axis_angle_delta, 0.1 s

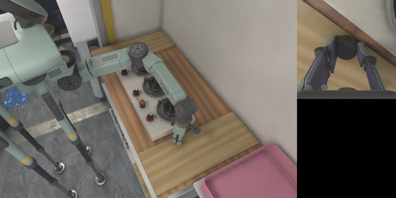R 536 -498 839, 0 0 -100, 90 44 0, 36. Base. Camera 145 -810 1763, 34 51 -79, 82 -57 -1

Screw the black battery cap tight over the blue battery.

position: 0.0 0.1 2.0; rotation: 0.01 0.00 1.00 0.5; gripper: 0.0
base: 0.0 0.0 0.0
